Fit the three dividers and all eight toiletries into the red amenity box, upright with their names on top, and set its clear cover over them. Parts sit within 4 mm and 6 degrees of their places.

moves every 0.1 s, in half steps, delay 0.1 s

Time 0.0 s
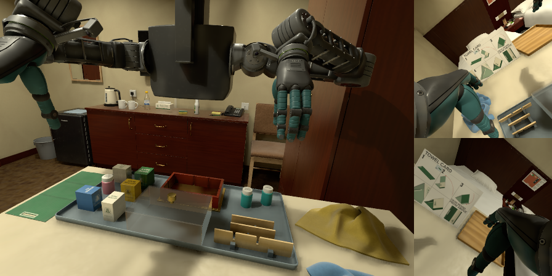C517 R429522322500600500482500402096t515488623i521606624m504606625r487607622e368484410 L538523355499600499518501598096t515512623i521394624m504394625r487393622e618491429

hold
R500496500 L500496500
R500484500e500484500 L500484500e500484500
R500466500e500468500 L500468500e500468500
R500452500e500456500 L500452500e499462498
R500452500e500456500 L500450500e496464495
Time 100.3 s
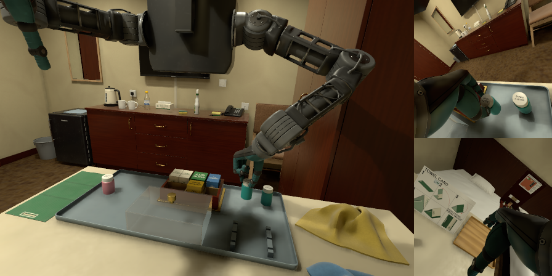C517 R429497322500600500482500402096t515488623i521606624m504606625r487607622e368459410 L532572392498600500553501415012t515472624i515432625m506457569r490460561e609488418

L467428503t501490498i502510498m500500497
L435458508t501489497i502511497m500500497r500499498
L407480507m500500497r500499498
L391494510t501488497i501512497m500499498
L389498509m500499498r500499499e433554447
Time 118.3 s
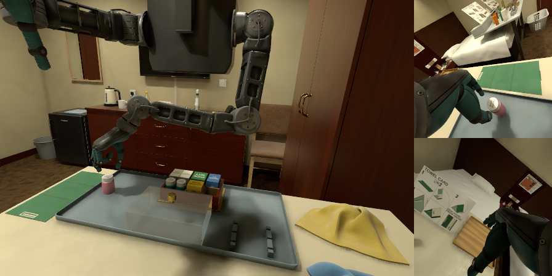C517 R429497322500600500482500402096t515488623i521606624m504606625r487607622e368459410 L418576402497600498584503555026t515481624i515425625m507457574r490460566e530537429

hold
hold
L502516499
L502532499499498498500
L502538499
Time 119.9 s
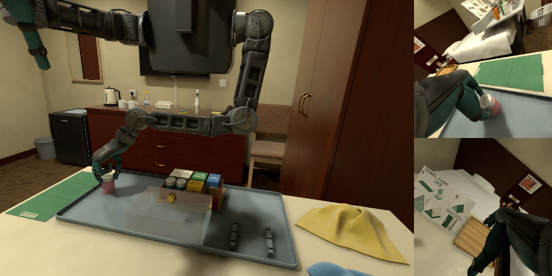C517 R429497322500600500482500402096t515488623i521606624m504606625r487607622e368459410 L418584402498600498583503556018t515476625i515430626m507457574r490460566e529538430

Lt501489497i502512497m500500497r500500497
L500496500t501485496i502515496
L499474498m500500497r500500497
L499448498t501484496i502515496m500500497r500500497
L499420498i502516496m500500497
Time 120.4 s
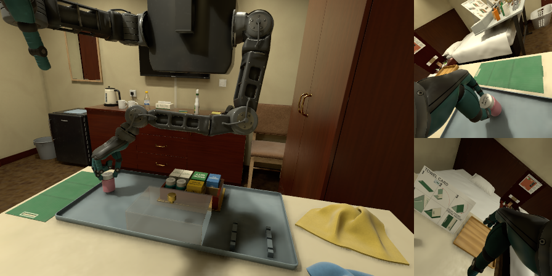C517 R429497322500600500482500402096t515488623i521606624m504606625r487607622e368459410 L418579402498600498583503556016t515475624i515432625m507457570r490460562e529537430

L502406499t501483496m500500497r500500497
L510416499m500500497r500499497e500494481
L523440498t502483496m500500497
L553470494i503517495m500500497r500499498
L581490491
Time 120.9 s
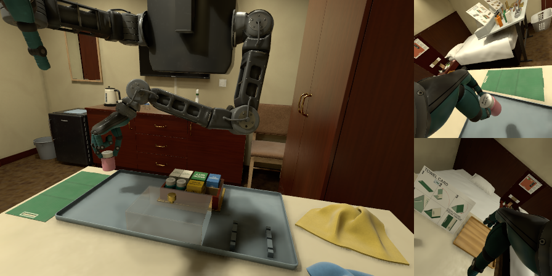C517 R429497322500600500482500402096t515488623i521606624m504606625r487607622e368459410 L423561402498600498583503556015t515474624i515432625m507457565r490459558e532537427

L604500487t501484496m500499498r500499499
L610500487
L612500487
L612502489m500499499r499499499
L614502486e616468506
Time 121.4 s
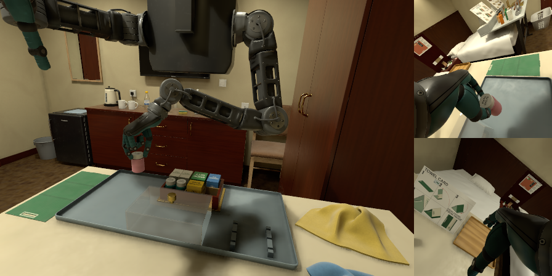C517 R429497322500600500482500402096t515488623i521606624m504606625r487607622e368459410 L452561398498600498583503556016t515474624i516432625m507455563r490458556e560535429

L612500487e618458506
L614500486
L612502489
L614502488500502500500
L612500487
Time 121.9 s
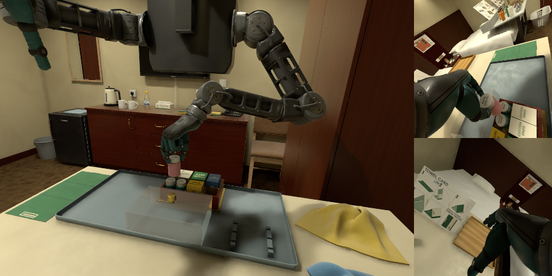C517 R429497323500600500482500402096t515488623i521606624m504606625r487607622e368459410 L482561395498600498583503555016t515474624i516432625m507455563r489457556e591520432

L609500486
L599504487
L577516490
L551530495
L523544498
